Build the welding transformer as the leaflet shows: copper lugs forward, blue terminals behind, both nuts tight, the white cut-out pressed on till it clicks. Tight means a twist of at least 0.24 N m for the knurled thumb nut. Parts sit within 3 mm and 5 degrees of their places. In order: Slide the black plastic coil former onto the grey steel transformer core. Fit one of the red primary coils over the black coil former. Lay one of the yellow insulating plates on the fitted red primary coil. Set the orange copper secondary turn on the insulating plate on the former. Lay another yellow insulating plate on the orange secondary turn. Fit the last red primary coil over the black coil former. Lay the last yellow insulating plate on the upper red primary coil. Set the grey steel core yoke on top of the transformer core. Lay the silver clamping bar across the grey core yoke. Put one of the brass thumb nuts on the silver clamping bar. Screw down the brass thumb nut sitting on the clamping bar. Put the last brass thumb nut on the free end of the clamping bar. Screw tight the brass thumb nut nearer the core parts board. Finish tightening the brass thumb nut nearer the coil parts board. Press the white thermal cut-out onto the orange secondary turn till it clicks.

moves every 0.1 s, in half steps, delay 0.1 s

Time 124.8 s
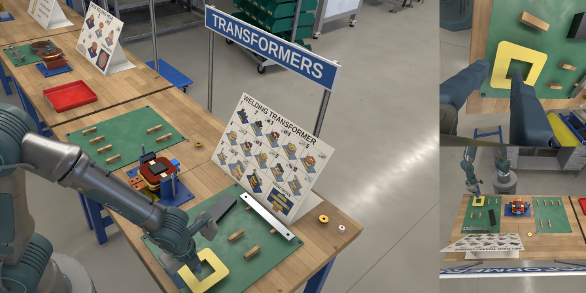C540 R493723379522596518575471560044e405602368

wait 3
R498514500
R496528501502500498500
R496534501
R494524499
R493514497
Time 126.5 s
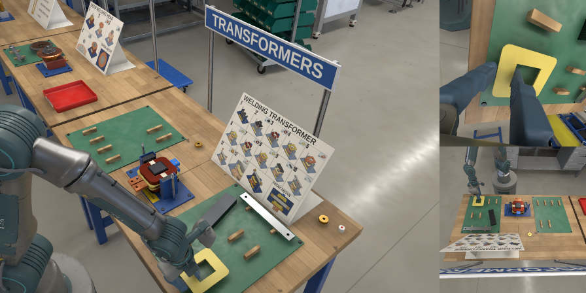C540 R492730379523596519575470559029e409603368

hold
R498496500
R498484500
R498472500
R496468501
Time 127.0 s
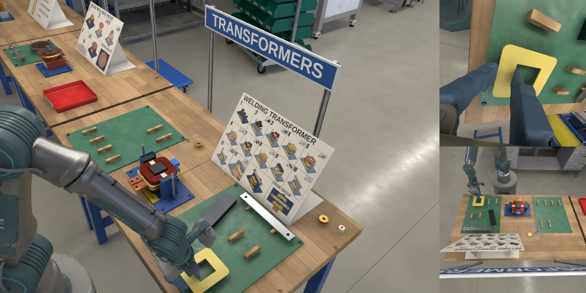C540 R492729379523596519575471559029e408603368

R496476501
R498486500
hold
hold
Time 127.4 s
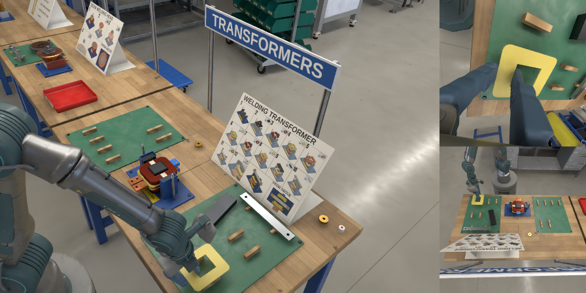C540 R492725379523596518575471559029e405602368

R494480509
R486460525
R477446545
R470444562
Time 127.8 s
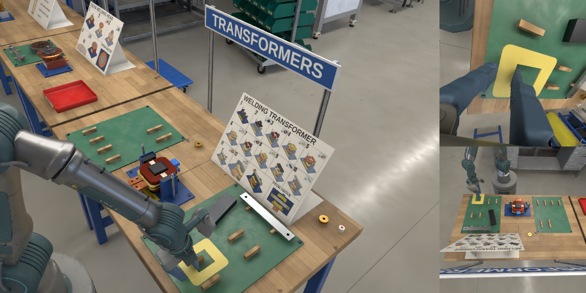C540 R491720382523596518575471559029e402601369

R463446578
R457448589502500500500
R452452596
R450456598
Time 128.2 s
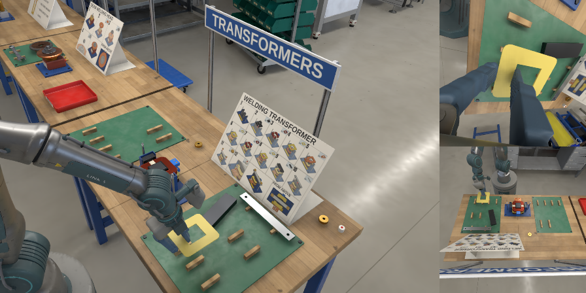C540 R483709398523596518575471559029e390600370

R451460600
R451464600
R451468602
R449474602
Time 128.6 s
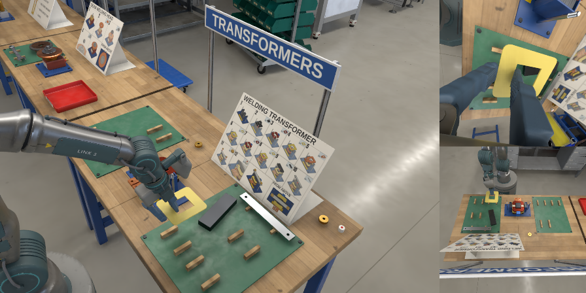C540 R474702418524596518575470559029e383599368

R449478604
R449482604
R449488604502500500500
R449496604
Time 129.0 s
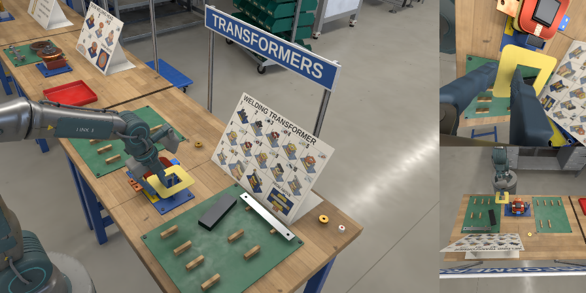C540 R464698439524596518575470559029e383599369

R449506602
R450518598
R454534587
R462546572
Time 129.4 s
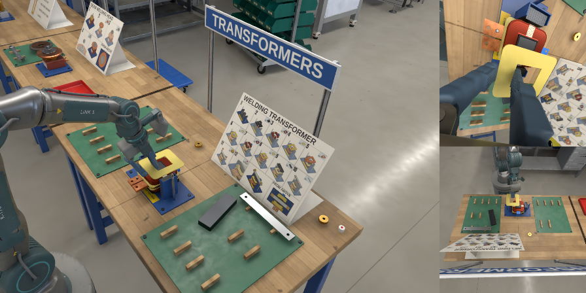C540 R454700460524595518575470559029e388600376

R474550549
R484548527
R494536511
R496520503502500500500
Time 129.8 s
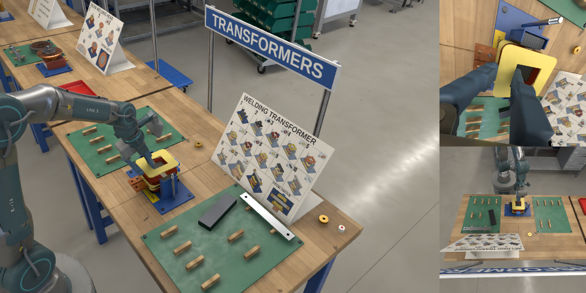C540 R449710469524595518575470559029e393601385

R500506498
hold
R500498498
hold
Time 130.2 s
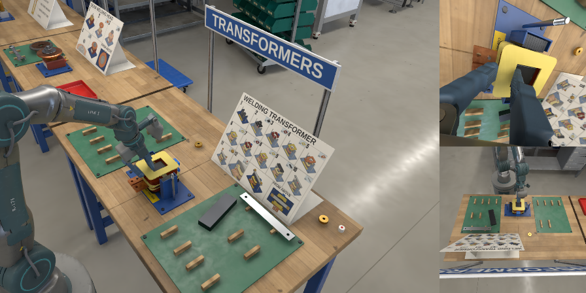C540 R449712469524595519575469559029e393601386

hold
hold
R499498496
R501498496
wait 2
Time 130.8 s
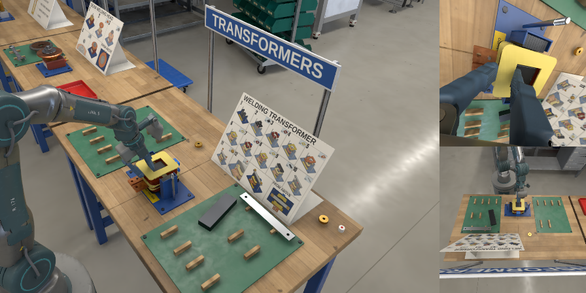C540 R449712469524595519575470559029e393601387

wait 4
R497498496499500504500
R497498496497498507500
R500500498495498507500
R500502498495500507500
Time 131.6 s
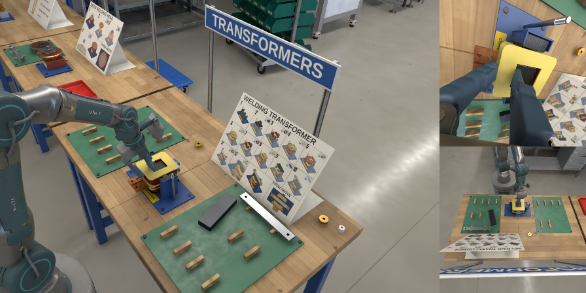C540 R449712469522596518575472560029e394602387

R500504498
R500504498
R500502498500500500500
R500502498
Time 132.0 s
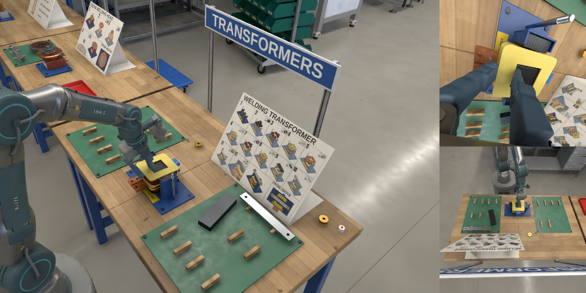C540 R449713469519597515576476560029e395602389

hold
hold
hold
R499498496500500500513
hold
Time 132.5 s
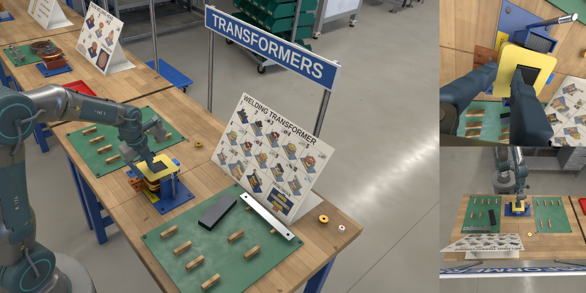C540 R449714469518597515576476560029e396602389

hold
hold
hold
R500498500
R502496502
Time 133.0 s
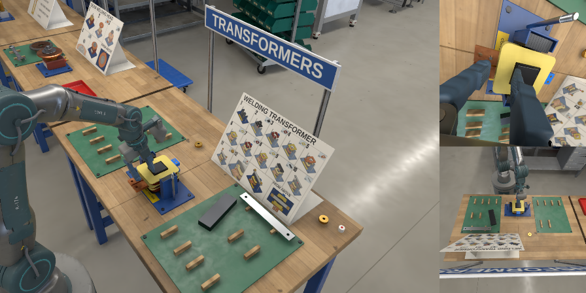C540 R449714469518597515576476560042e396602389

R502492502
R502486500
R500480498
R500476498
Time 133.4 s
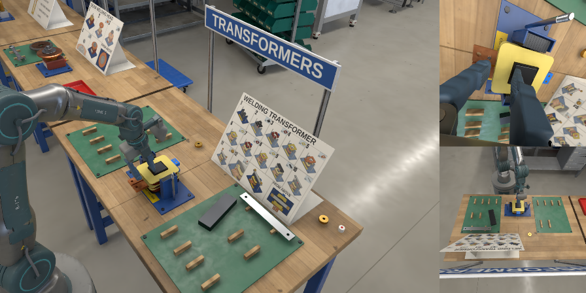C540 R450713469518597515576476560042e396602389

R500482498
hold
hold
R514484500498508502524
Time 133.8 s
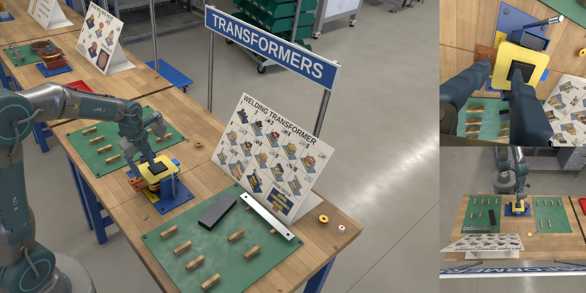C540 R450710469518597515576476560042e395602388

R535470500495516507500
R565468501492526514500
R589478497489536516500
R606490490485546519500
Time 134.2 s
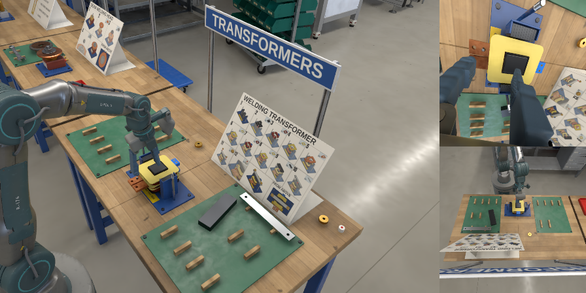C540 R456706470515598510583482553066e399603391

R614500480481554520500
R616510469477560520500
R615516462473562517500
R611522452470562513500
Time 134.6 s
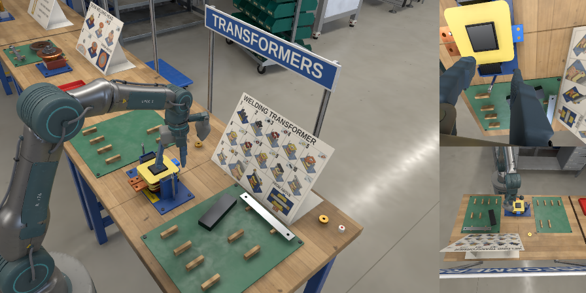C540 R479705467501600495598500520066e417612404

R606528443468562512500
R600534434465560508500
R593538427465556506500
R578542423466550504500
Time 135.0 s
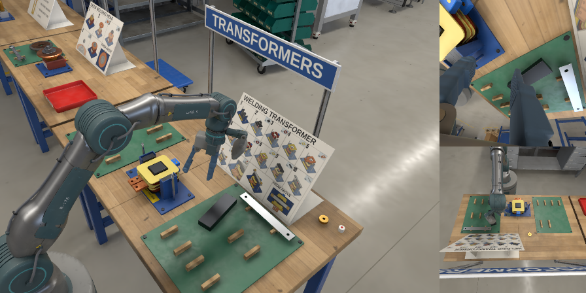C540 R501711456484596476596510476066e439629413

R564544424468542502500
R541542434473530499500
R523538447481520497500
R508526466489512498500
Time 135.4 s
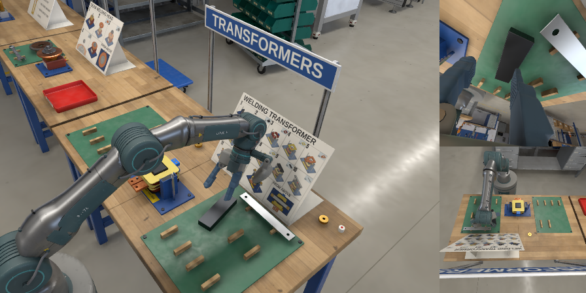C540 R515720441472589463584504446066e454645415

R501516482494506499500
R497506494
hold
R498498500500500500500
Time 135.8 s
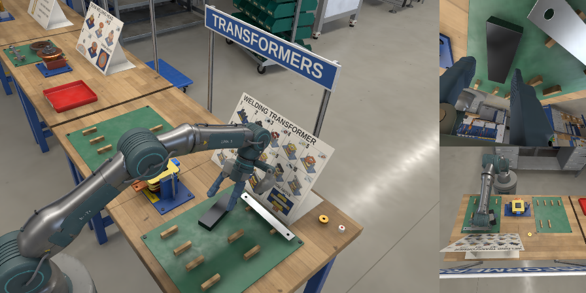C540 R517725437470587460580500441066e457647414

hold
hold
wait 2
R496496501
hold
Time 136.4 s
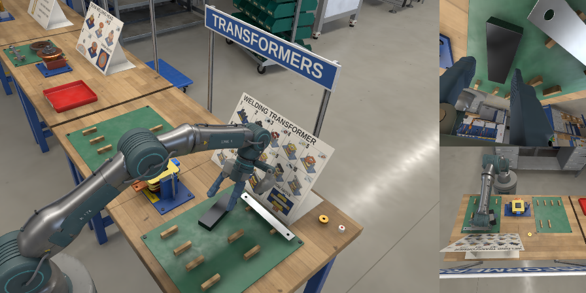C540 R517725437470587460580500441066e457648414

hold
hold
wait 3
R490516492
R485532484
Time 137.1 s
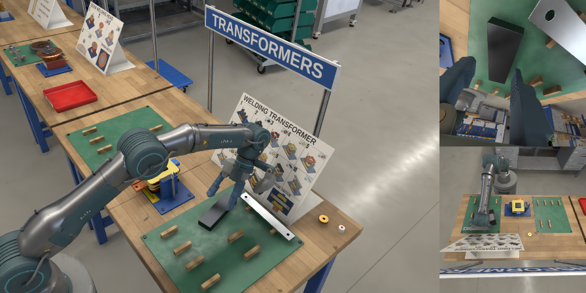C540 R516724437470587460580500441066e457647414

R480536481
R483528487
R485518495
R490508500
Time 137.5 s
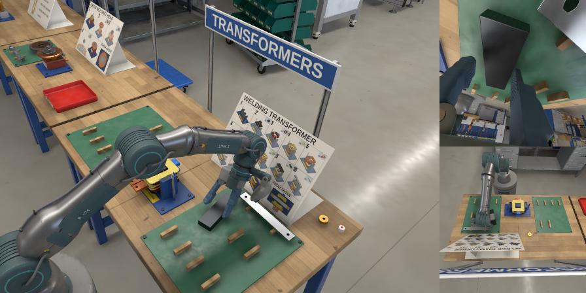C540 R513731434470586460580500441066e456645413

hold
R496496501
R496496501500500500460
R496496501500500500460
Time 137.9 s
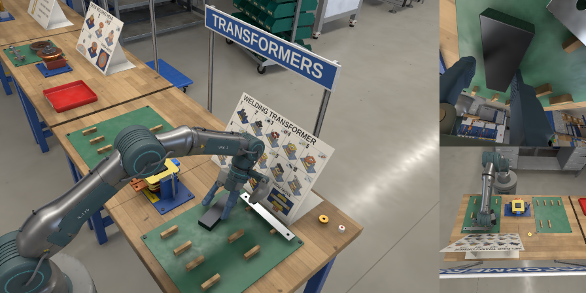C540 R512733434470587460580500441066e455645413

R496496501500500500460
R496496501500500500460
R496496501500500500490
R496496501500500500490
R496494501500500500490
R496482501
R496466501
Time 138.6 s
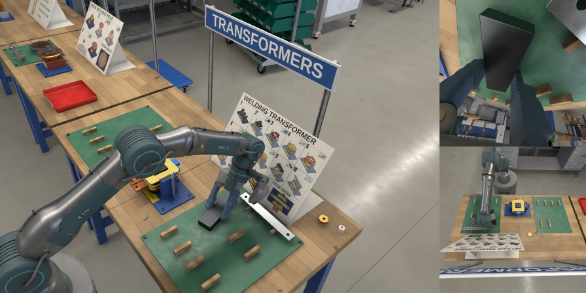C540 R512732434470586460580500440049e455645413

R498458500
R498462500
R500472500
hold
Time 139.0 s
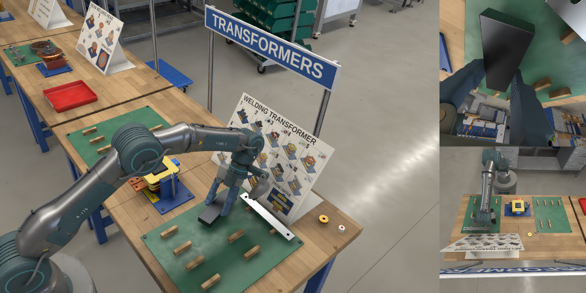C540 R512728434471586459580499441049e454643413

hold
R498490500
R496486503
R487468508502500502500
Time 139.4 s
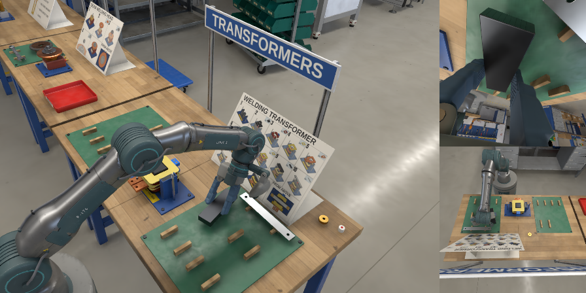C540 R512726434471586459580499440049e454642413

R475448519
R457428532
R444420542502498502500
R437418548502492502500
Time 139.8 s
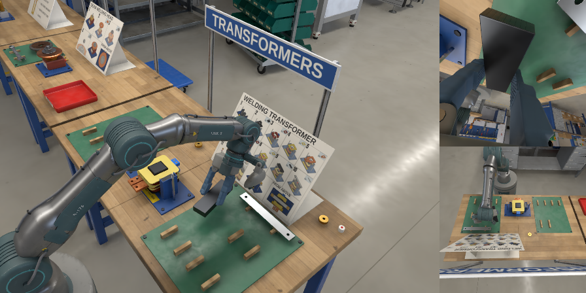C540 R507717438471587459580499441049e450638413

R437422548500484502500
R439432545500472502500
R444440542500466502500
R448448538502462502500
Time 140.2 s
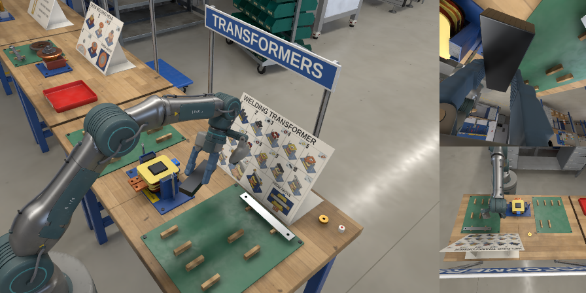C540 R494704448477586455588499453049e439631416

R453454535503462504500
R455458532503462504500
R457460532500464502500
R457464534500464502500
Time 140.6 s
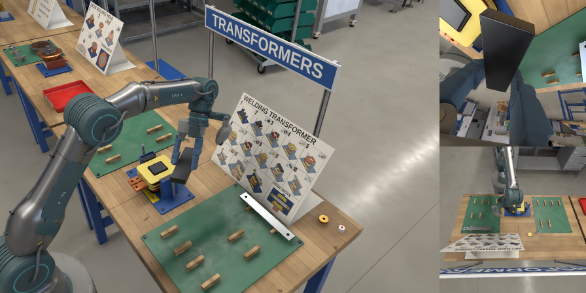C540 R484695456492587451598499482049e427623418

R457468534501462504500
R457472534501462504500
R455474534501462504500
R453480535500462502500
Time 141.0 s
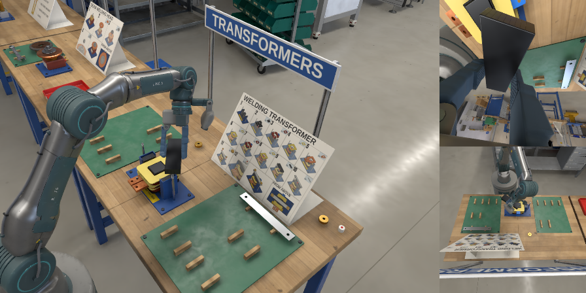C540 R476692462503586450600500506049e420621419

R453488535500462502500
R453500535501462504500
R457512534501462504500
R463528531500462502500
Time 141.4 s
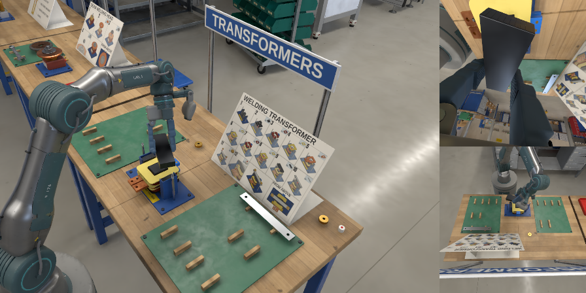C540 R467692470517586453594500534049e412618419

R468542524500464502500
R476552516501468504500
R485550509501472504500
R492536503501482504500
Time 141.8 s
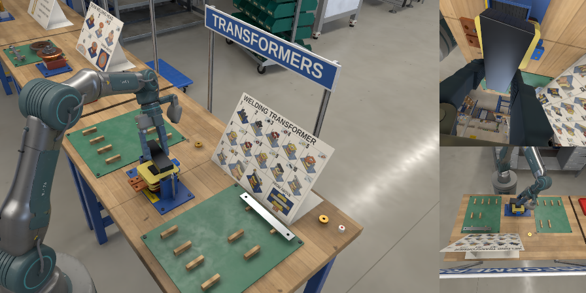C540 R462703475528587459583500556049e406616420

R494516501498490502500
R498500500498496502500
R498494498
hold
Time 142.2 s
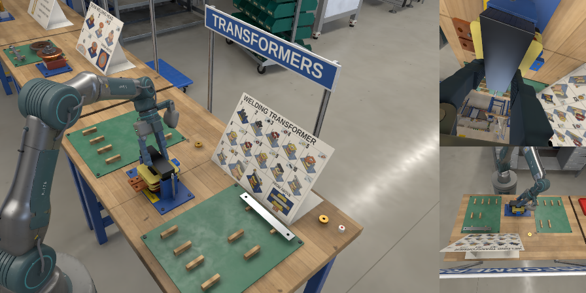C540 R461708476531587461579500562049e406616420

hold
hold
R498490498498498500500
hold
hold
